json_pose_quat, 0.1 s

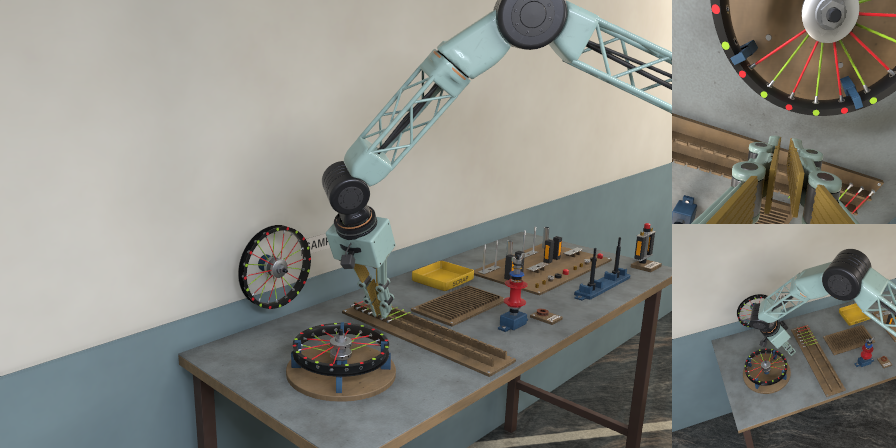R 881 -124 118, -20 -36 -91, 88 -47 -1, 10. Base. Camera 802 1319 733, 12 -95 -28, -99 -12 0
{"arm": {"position": [0.881, -0.124, 0.118], "rotation": [0.106, 0.837, 0.505, -0.184], "gripper": 0.010}, "base": [0.000, 0.000, 0.000]}

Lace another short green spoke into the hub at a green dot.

{"arm": {"position": [0.883, -0.180, 0.090], "rotation": [0.102, 0.864, 0.451, -0.200]}}
